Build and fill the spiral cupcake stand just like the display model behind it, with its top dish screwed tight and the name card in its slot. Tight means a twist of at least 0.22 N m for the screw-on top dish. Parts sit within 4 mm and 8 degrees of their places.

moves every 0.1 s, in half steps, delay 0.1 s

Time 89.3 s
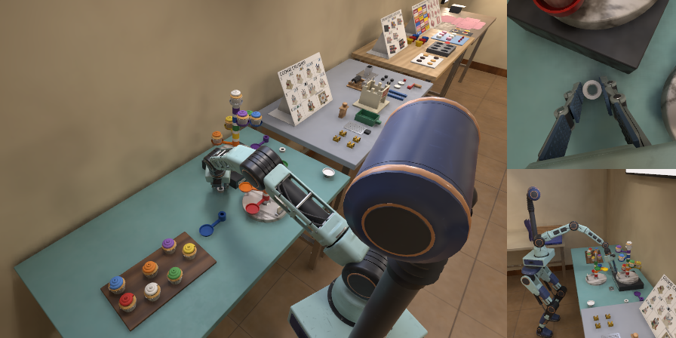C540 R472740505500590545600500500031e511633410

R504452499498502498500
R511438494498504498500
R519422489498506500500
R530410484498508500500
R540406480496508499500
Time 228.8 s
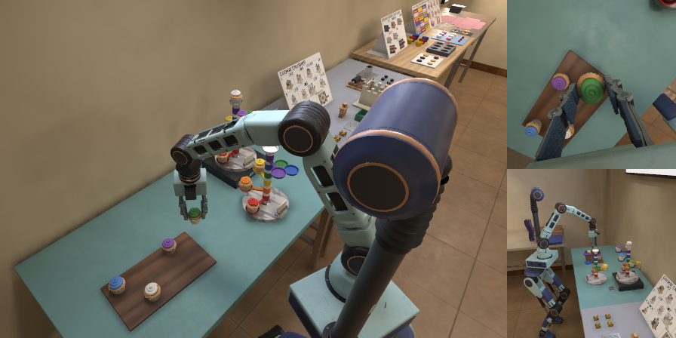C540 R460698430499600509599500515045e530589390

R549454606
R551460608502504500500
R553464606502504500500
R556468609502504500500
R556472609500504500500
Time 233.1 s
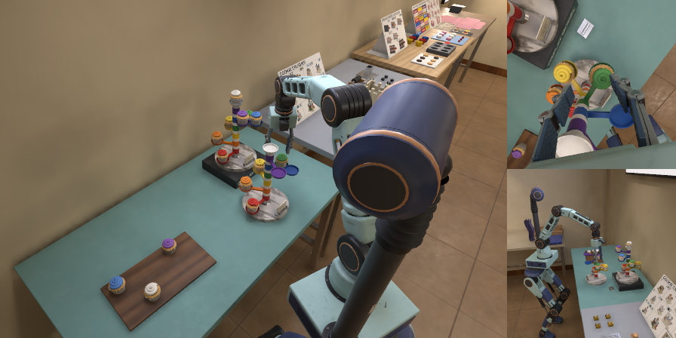C540 R528682501499600510599500515066e556588416

R385488474504454501500
R389506455502456502500
R395516442502458502500
R402524433502460502500
R403526429502462502500
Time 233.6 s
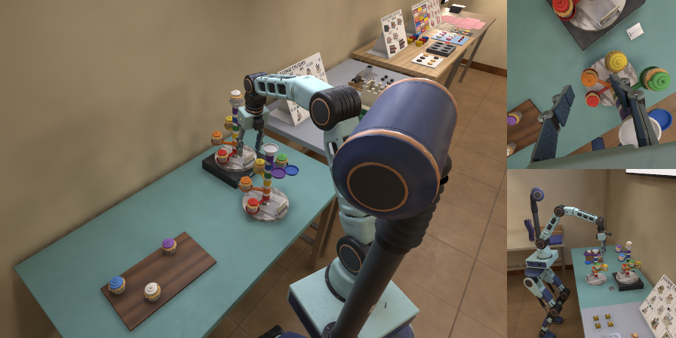C540 R499680492494599511585499553066e550589414

R409530428503464504500
R413532423503464504500
R414532421503466504500
R414534419500466502500
R416536421500468502500
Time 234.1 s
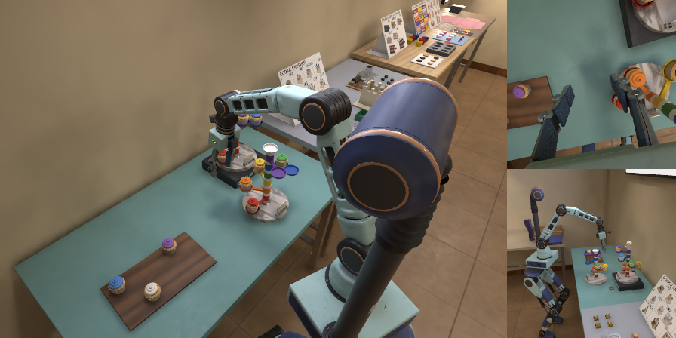C540 R474688471488599510561499579066e543589409

R416536417501470504500
R417534415501472504500
R419532414500474502500
R419530414500476502500
R421530410500476502500
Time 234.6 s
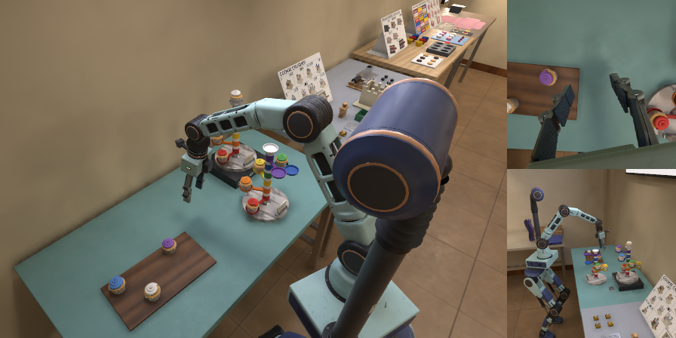C540 R452697449484599507537499593066e533593406

R425528412501478504500
R424526408501480504500
R426524405500482502500
R428522403500482502500
R432520404500484502500
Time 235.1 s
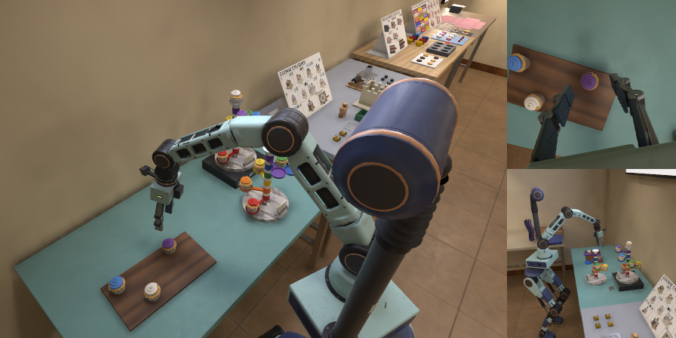C540 R431705424482598504517499598066e521600401

R434518400500486502500
R437520400500488502500
R440526401500488502500
R443534413498492502500
R451540426498494502500
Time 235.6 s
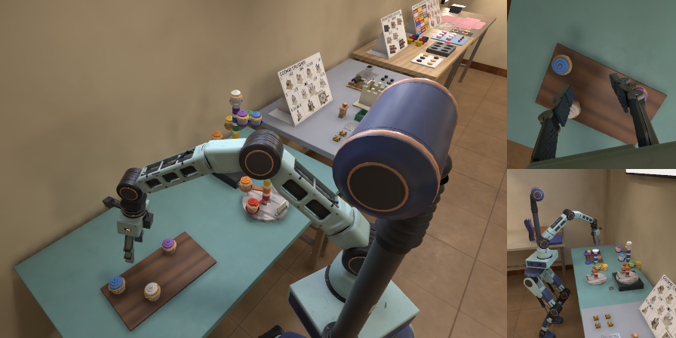C540 R414711397481598502504498600066e508609391

R463542449500494502500
R473540467
R484536484
R491528495
R496516499
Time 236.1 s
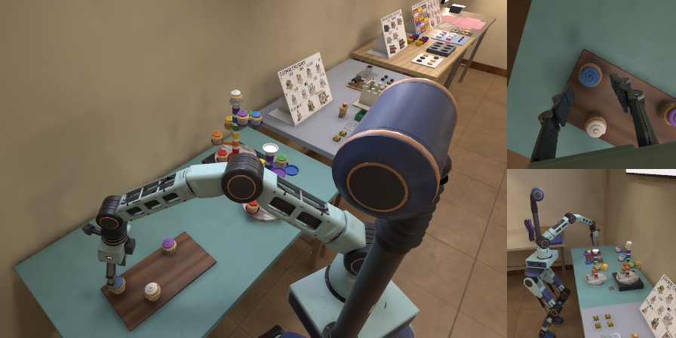C540 R404721384481598501500499600066e499620385

hold
hold
hold
R496516501
R494534501
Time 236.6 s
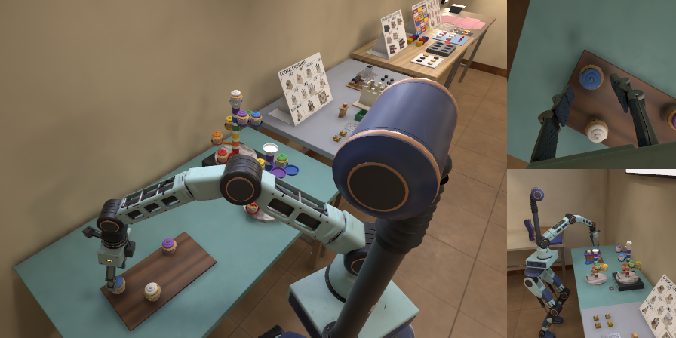C540 R404724383480598501500499600066e498621385

R492542501
R490540501
R492536499500500502500
R494530499
R498516500
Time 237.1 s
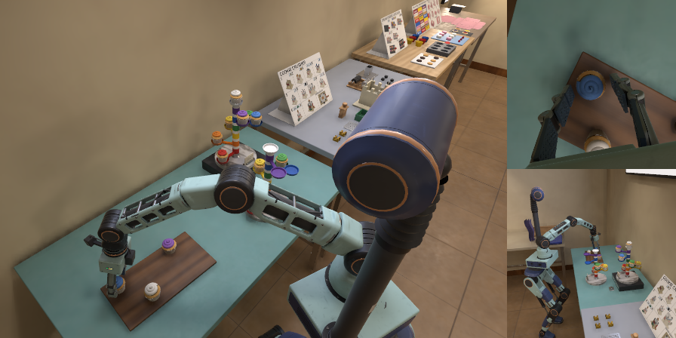C540 R401734384480598501500499600066e495628385

hold
R500500500
R500498500500500500478
hold
R500500500
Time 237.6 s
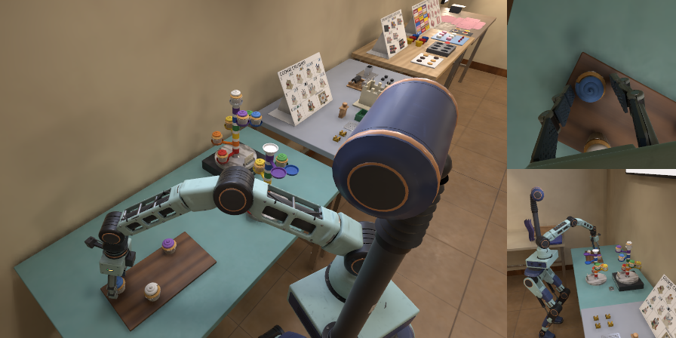C540 R401735384480598501500499600062e495630385

hold
hold
hold
hold
hold
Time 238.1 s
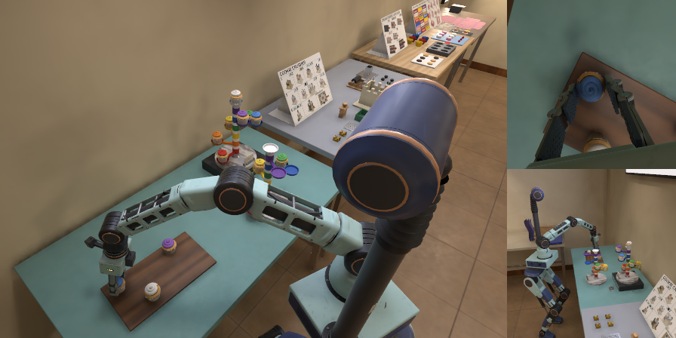C540 R401735384480598501500499600046e495630385

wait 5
R498502500
R500504500
hold
hold
R500492500
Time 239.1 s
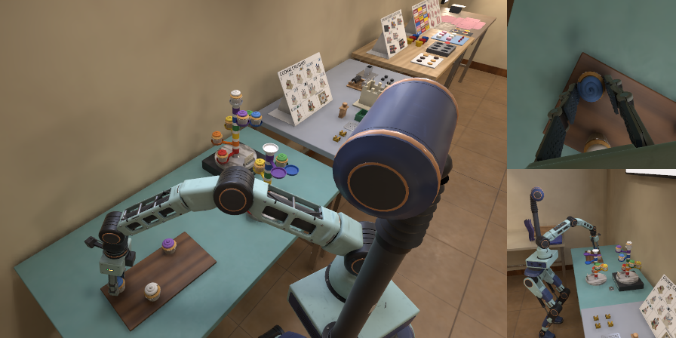C540 R401735384479598501500499600045e495630385

R500478500
R498464500
R500458500
R500462500
R500468500
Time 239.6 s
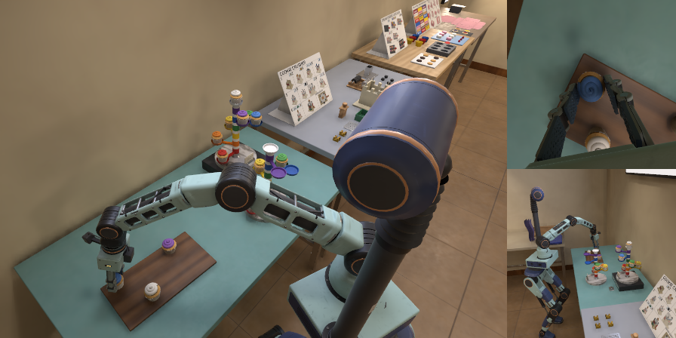C540 R401729384480598501500499600045e496626385

R500482500
hold
hold
hold
R505484507
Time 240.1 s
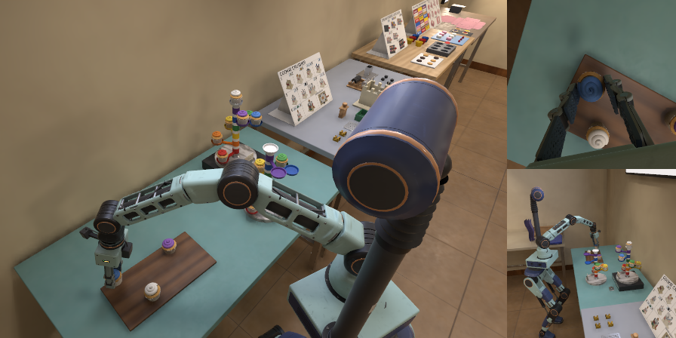C540 R401725384480598501500499600045e497624385

R510468515
R518450526
R525440537500498500500
R535424550500496500500
R540414557500496500500
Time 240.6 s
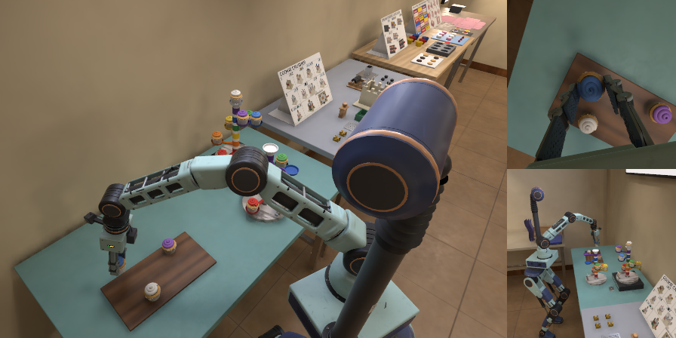C540 R406713390479598501499499600045e502617387

R543410561500496498500
R547410564500496498500
R552412567
R558414567500496498500
R566420567500496498500
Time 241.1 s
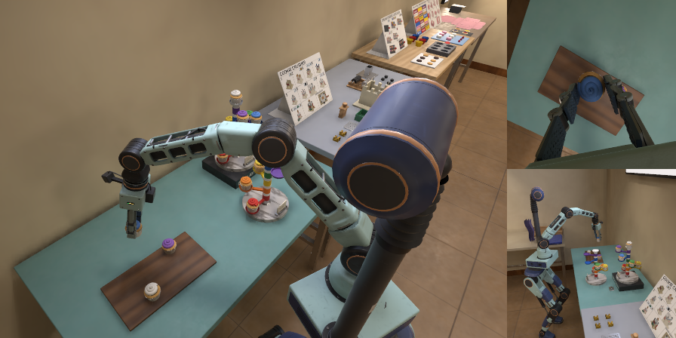C540 R419689408479598500496499600045e516602395

R574428564500496498500
R580432566
R586438563500496500500
R588446562
R593448562500498498500
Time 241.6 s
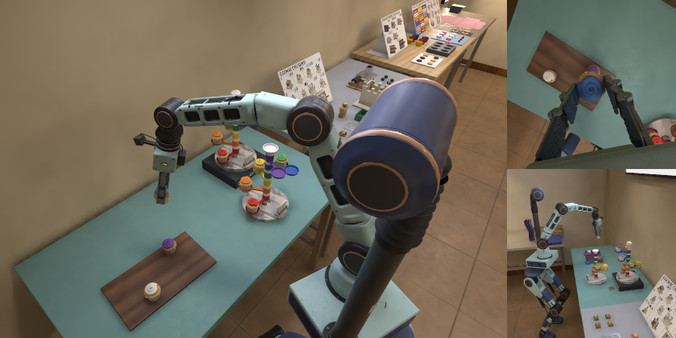C540 R440670425479598500492499600045e535589399

R597452561500496498500
R599456559
R599460557500498498500
R601464557500498498500
R603466556500496498500
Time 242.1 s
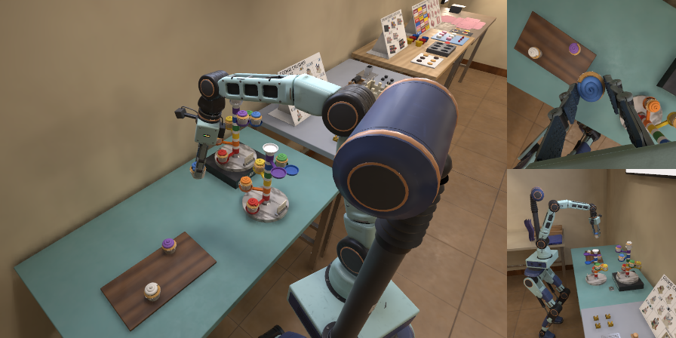C540 R467658441479598499490499599045e553580396

R605470556
R605472556500498498500
R607476556500498498500
R607480556500498498500
R607484556500498498500
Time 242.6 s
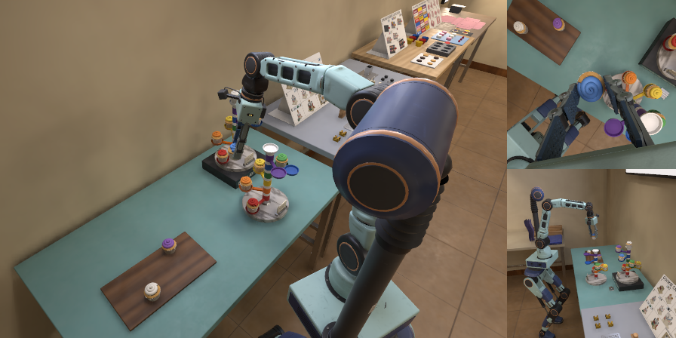C540 R495651457479598498487499599045e565576392

R609490557500498498500
R607498556500498500500
R607514556
R604530552500498498500
R589556546500496498500
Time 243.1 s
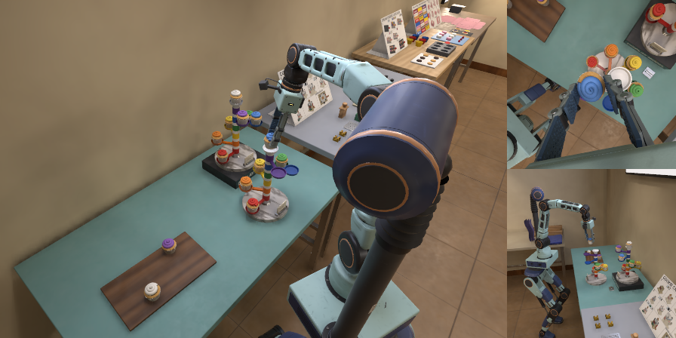C540 R524651472479598497486500599045e571576393

R578578540
R563586532
R548584524502500498500
R532574516
R522560511502498500500
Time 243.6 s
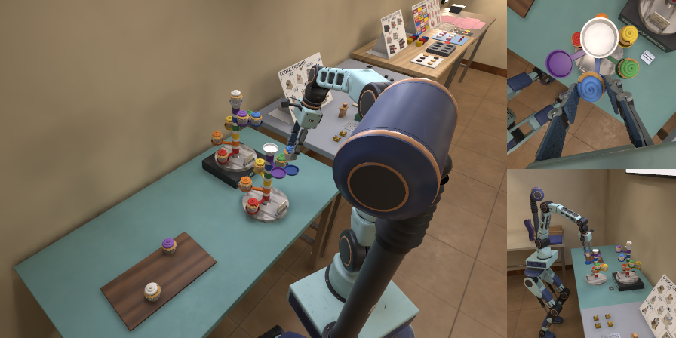C540 R542672481480598496483501599045e573578401

R513542504
R506530503
R502516500
hold
hold
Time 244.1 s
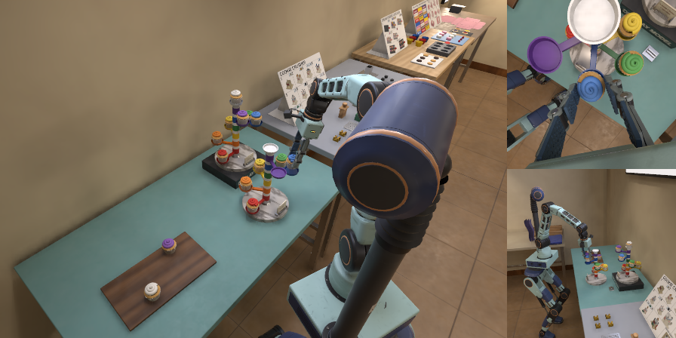C540 R544681482479598497483500598045e574580405

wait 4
R500498500
hold
hold
hold
R500508500
R500518500
R500520500
